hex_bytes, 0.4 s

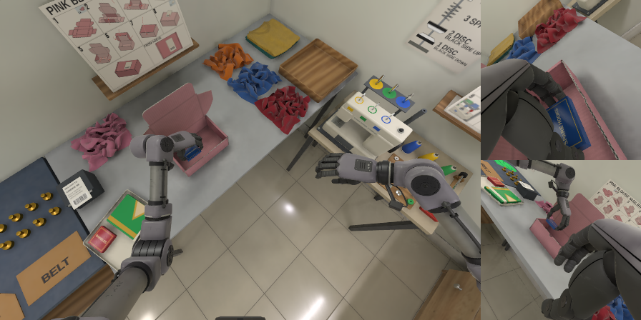R 282 600 172, -29 95 10, -90 -31 30, 47, tips 15 16 125, 23 78 125, 5 78 125, -14 78 122, -35 78 109. L -201 737 322, 4 100 3, -74 5 -67, 64, tips 15 -5 124, 24 -83 125, 5 -84 125, -14 -84 121, -35 -79 109. Base. Head 0 69. Camera 1654, 0 93 36, 100 0 0

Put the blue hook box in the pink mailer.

8008008008008008008408008008008008008008008008008008008008008008007F474980F8008008007D9800800800800800800800800800800800800800800800800800800800800
